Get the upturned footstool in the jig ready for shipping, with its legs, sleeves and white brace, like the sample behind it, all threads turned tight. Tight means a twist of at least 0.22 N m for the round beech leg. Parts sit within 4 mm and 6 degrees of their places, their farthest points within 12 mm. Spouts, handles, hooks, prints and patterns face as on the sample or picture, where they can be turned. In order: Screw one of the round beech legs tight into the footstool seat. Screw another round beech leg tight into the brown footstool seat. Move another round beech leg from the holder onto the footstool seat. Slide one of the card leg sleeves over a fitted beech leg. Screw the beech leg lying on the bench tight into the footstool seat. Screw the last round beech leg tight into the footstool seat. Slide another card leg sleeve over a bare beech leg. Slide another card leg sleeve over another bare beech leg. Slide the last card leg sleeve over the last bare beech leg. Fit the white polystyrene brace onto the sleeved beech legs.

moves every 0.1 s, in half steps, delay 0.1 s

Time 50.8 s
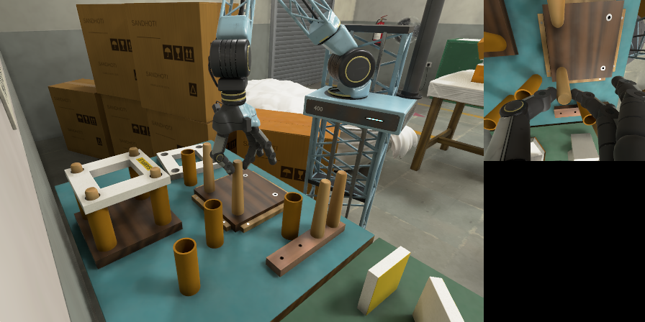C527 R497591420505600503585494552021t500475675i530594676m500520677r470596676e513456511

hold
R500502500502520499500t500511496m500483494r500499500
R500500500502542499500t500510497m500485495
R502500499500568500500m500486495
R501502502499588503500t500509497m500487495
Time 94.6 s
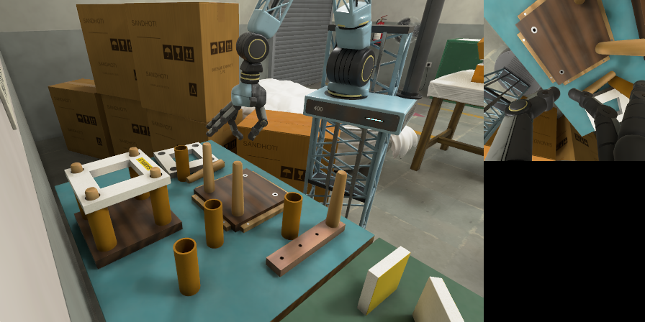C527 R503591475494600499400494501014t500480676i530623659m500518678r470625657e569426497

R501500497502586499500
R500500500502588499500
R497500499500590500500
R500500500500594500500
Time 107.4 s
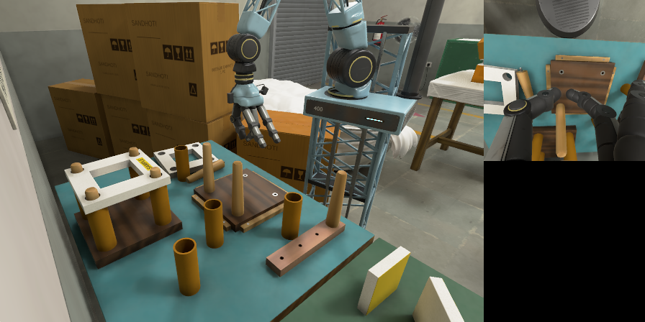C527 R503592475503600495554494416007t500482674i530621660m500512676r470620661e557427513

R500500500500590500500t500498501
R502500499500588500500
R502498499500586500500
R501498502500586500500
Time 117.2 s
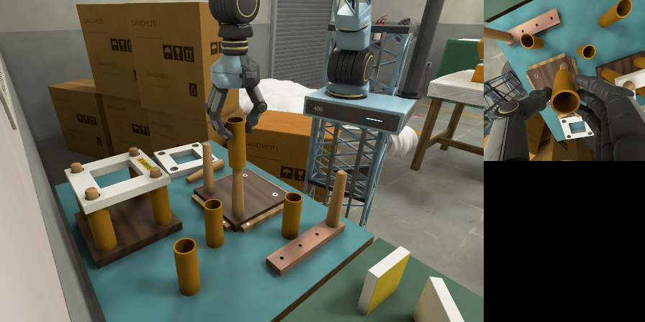C527 R496566420501600500403501474043t500467675i530527677m500533678r470526677e566432483

R503588501
R504590503
R503590501
R502586499
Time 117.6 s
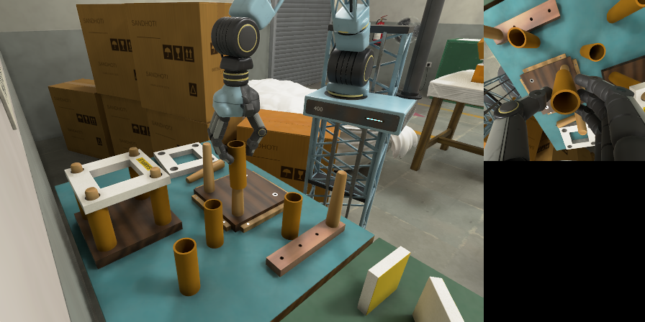C527 R497582420501600500404501474043t500467675i530527677m500533678r470526677e561436477

R500570500
R501552502
R501536502
R500530500
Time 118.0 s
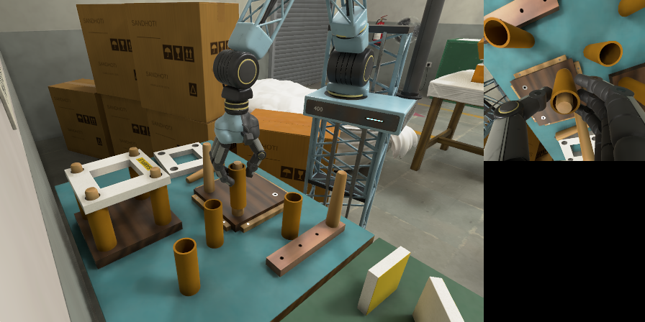C527 R497598420501600500404501474043t500467676i530527677m500533678r470526677e554442470

R501528502
R501526502
R500514500
hold
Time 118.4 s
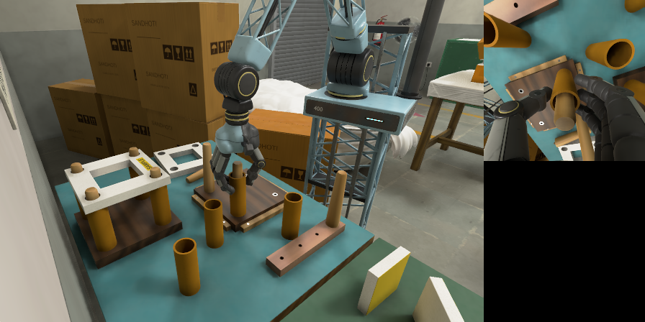C527 R497605420500600500404500474043t500467676i530527677m500532678r470526677e551445467

hold
hold
R500502500t500502500m500496500
R500502500500498500500t500500501m500499500
R500500500500496500500t500499500i500501500m500501500r500501500
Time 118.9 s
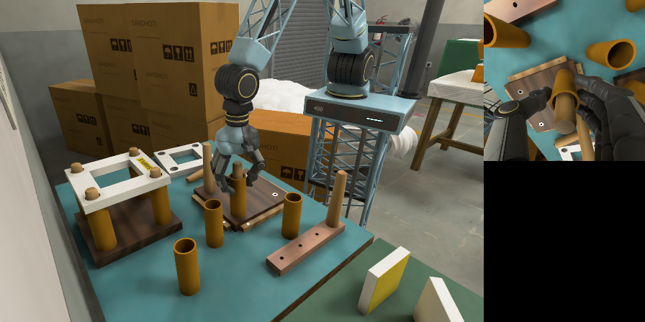C527 R497605420500600500404500474043t500466676i530527677m500533678r470526677e551445467

R500496500
R500484500500498500500t500499499i500502500m500501500r500502500
R500466500i500502500m500501500r500502500
R501440502t500495500i500506500m500505500r500506500
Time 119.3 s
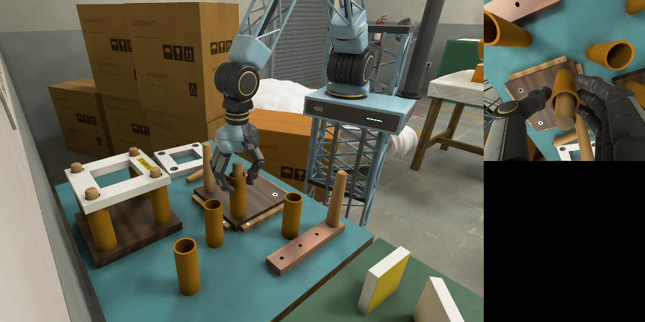C527 R497603420500600500404500472046t500465676i530528677m500534678r470528677e552444467

R501420502t500492500i500511500m500508499r500512500
R500412500t500491501i500512501m500508500r500513501
R500414500t500494500i500509501m500505500
R500434500m500502500
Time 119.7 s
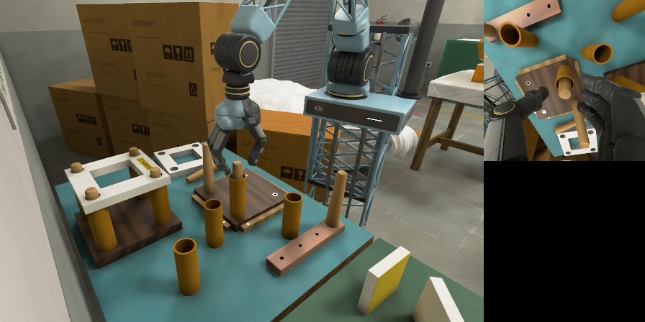C527 R497586420500600499404500472061t500457676i530539678m500542678r470540678e559437475

R500456500
R500478500
Ri500501500
hold
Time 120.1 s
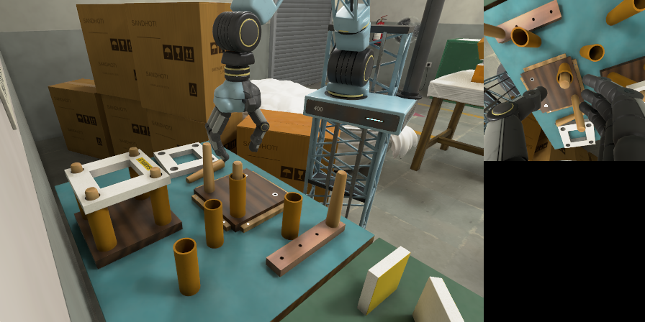C527 R497577420500600500404500472064t500455676i530542678m500543678r470542678e563434479

hold
Rt500497501i500505501m500502501r500505501
Rt500486504i500520502m500514503r500520502
Rt500469504i500554496m500531503r500554496
Rt500459500i500560489m500540500r500560489
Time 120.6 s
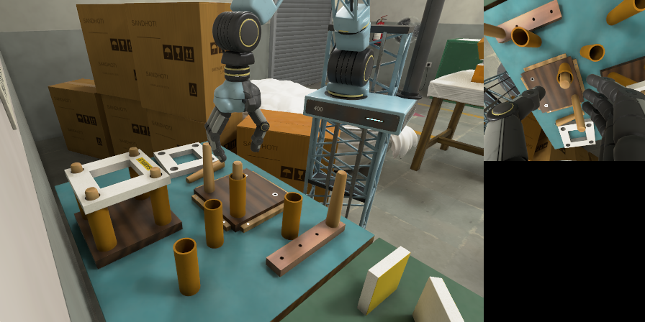C527 R497577420500600500404500472081t500448678i530555680m500551680r470555680e563434479

Ri500556478m500533497r500556478
Rt500482497i500528485r500528485
Rt500488497i500515489r500515489
Rt500494498i500508493r500508493
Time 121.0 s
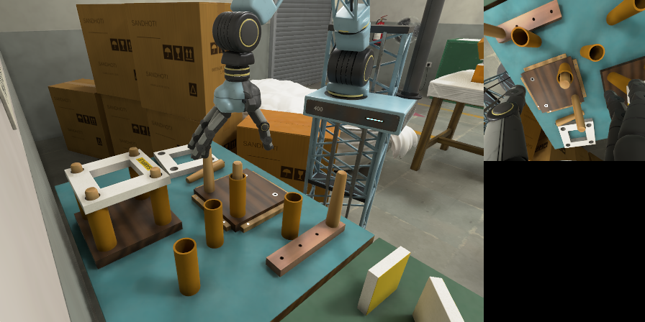C527 R497577420500600500404500472152t500412678i530618663m500589679r470618663e563434479

Ri500506495r500506495
R494500505501502502500t500503499m500497499
R484500517499506503500t500507500m500493500
R475498534498510501500t500509500m500491500
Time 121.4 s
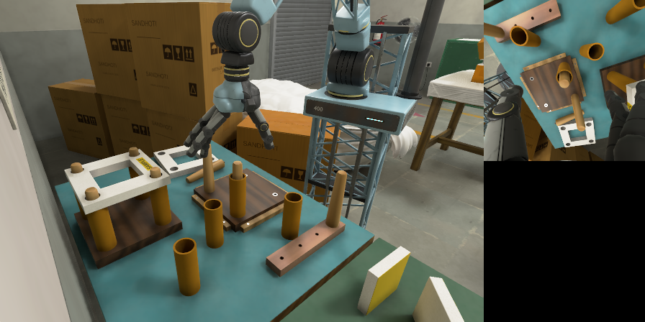C527 R496577421499600500404499473152t500410676i530625657m500588678r470625657e563434479

R464498548498516501500t500510500m500490500
R455498556499520503500t500509499m500490499
R450498560501522502500t500508499m500490499
R449496566501524502500t500507499m500490499
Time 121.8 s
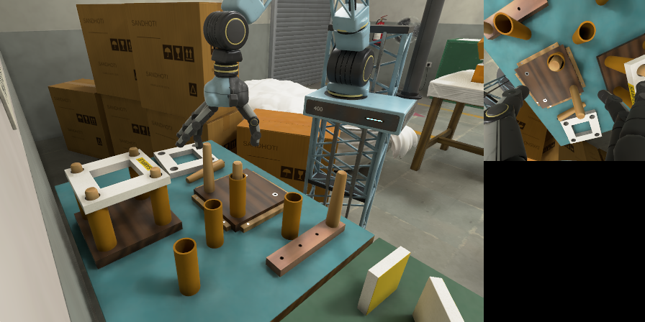C527 R488577431498600499401498485129t500422676i530625657m500574678r470625657e562433482

R446498569500524504500t500506500m500490500
R444498570500524504500t500507500m500489501
R448498568501524502500t500508500m500489501
R446498569502524504500t500508500m500489500
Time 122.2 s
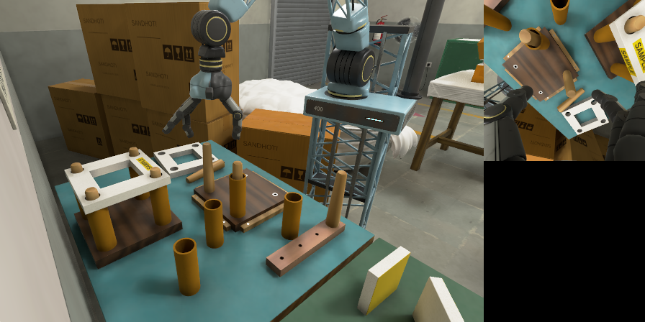C527 R476577446496600500400496503109t500429676i530625657m500562678r470625657e558433486

R446498569500524504500t500508500m500489500
R448502568500524504500t500509500m500489500
R449510566502524504500t500509500m500489500
R450522560502524504500t500509500m500488500
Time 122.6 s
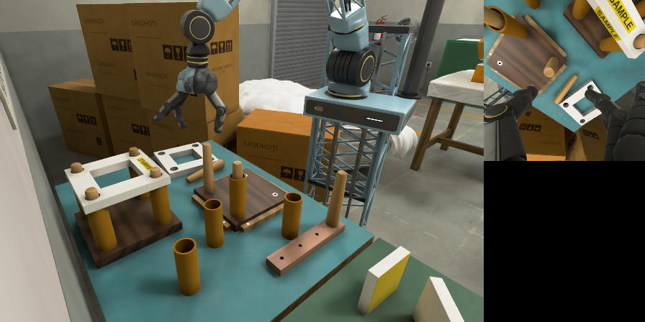C527 R464577461494600501402494521087t500438676i530625657m500548678r470625657e554434488

R455532556502524504500t500509500m500488500
R462544547502524504500t500509500m500488500
R472562537502526504500t500509500m500489500
R483576523502526504500t500510500m500494500
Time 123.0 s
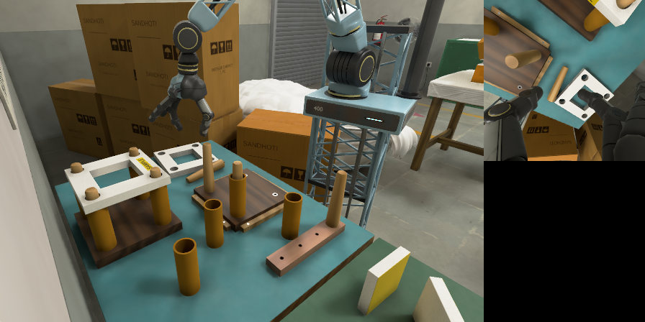C527 R454587473493600503409492542059t500450676i530625657m500532678r470625657e544440485

R492582511502524504500t500511500m500496500
R497584504502524504500t500512500
R500584500502524504500t500512500
R499580498502522504500t500502499m500497499
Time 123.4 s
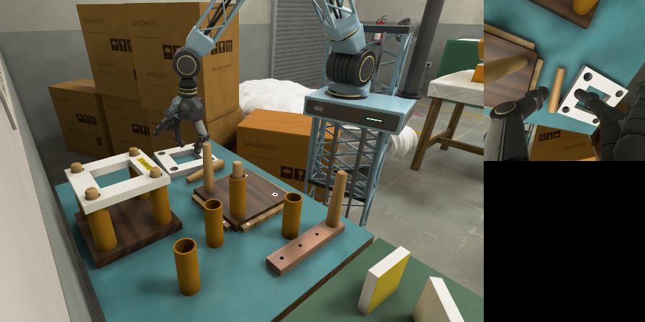C527 R453603475492600506418490556045t500461676i530625657m500529678r470625657e537447479

R500574500502520504500t500503499i500496504m500493498r500496504
R502562499501516502500t500503500i500500501m500501500r500501500
R502548499499512503500t500505500
R500530500499508503500t500505500i500501499m500504501r500501499
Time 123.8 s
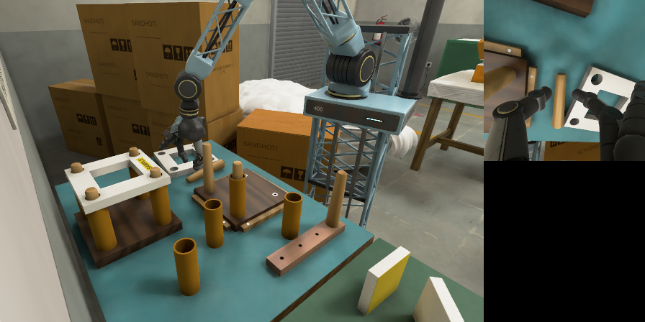C527 R453618475492599508426488567038t500465676i530624658m500526678r470624658e529456472

R500512500t500502499m500497499
Rt500502500i500502498m500501500r500501499
Rm500501500
hold
R500508500
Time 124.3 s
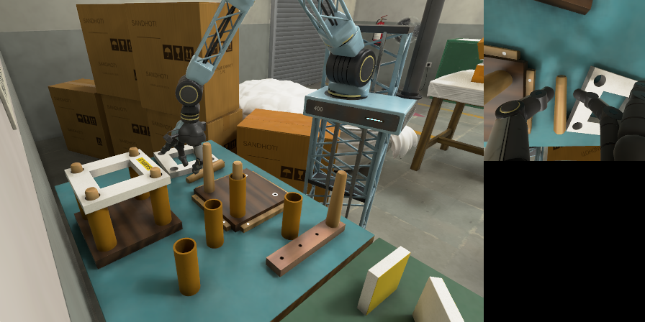C527 R453621475491599508428488568036t500469676i530623659m500528678r470623659e528459471

R502524499502500499500
R500538500
R500546500
R501544502t500503500i500502498m500497500
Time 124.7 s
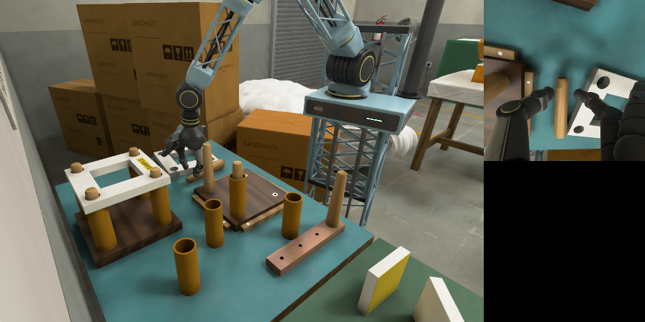C527 R453627475491599509428488568036t500469676i530623659m500528678r470623659e524464469

R501532502t500507500m500494500
R500520500t500510500m500491500
Rt500502500i500502498m500497500r500501499
Rt500503499i500499501m500495498r500498502
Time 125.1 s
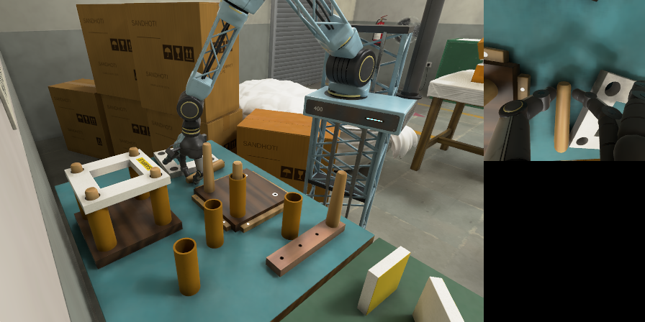C527 R453633475491599509428488568025t500475676i530622659m500523678r470623659e521467468

Ri500496503m500495498r500495504
Rt500505499i500495504m500494498r500494505
Rt500504499i500495504r500495504
Ri500494505
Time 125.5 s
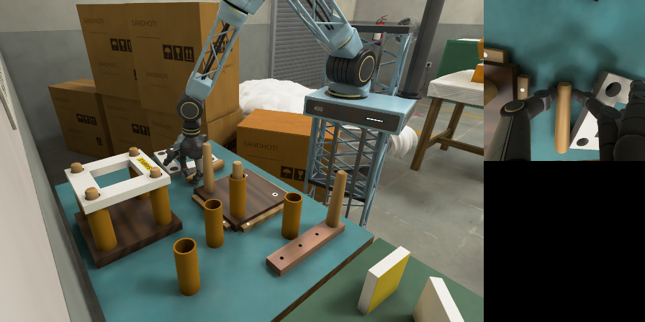C527 R453633475491599509428488568023t500475676i530618663m500522677r470617664e521467468

R500492500r500499500
R500474500i500498502
R500458500
R503450501
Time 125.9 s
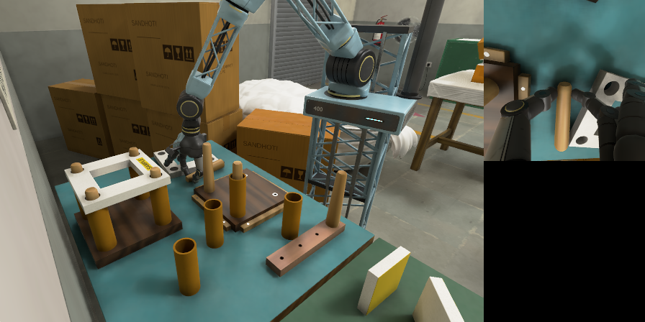C527 R453631475491599509428488568023t500476676i530613667m500522677r470610669e522465469

R505448504499500498500
R506448508498500496500
R508450511498500496500
R512452514498500496500
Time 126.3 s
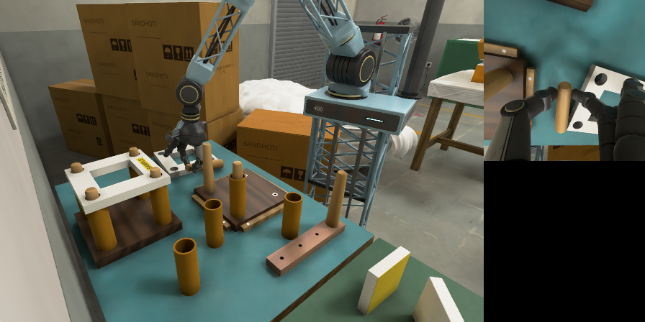C527 R454618476492599507428489568023t500476676i530611668m500522677r470608670e529456473

R516454517496500497500
R521458523496500497500
R526462527498500496500
R527464529498500496500
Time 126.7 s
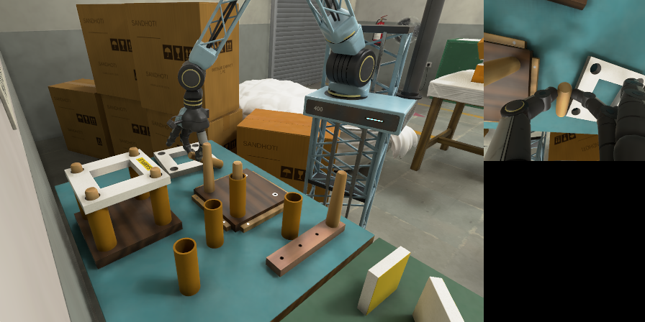C527 R457610479494600505428492569023t500476676i530611668m500522677r470608670e533450478

R528468528498500496500
R530470532
R531472533
R531474533
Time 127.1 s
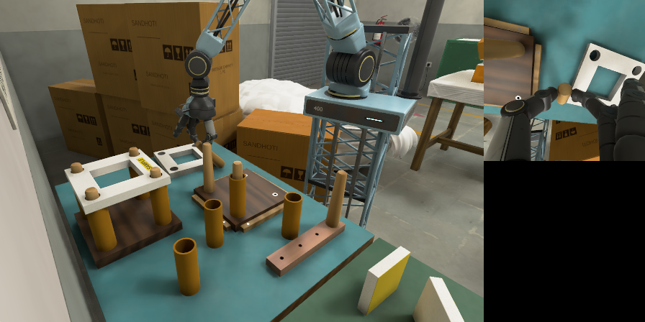C527 R464603486495600504428494569022t500476676i530611668m500522677r470608670e539443484

R532478535t500503499i500503497m500497499
R532480535i500504497r500507495
R534482534i500505496
R535486536r500507495
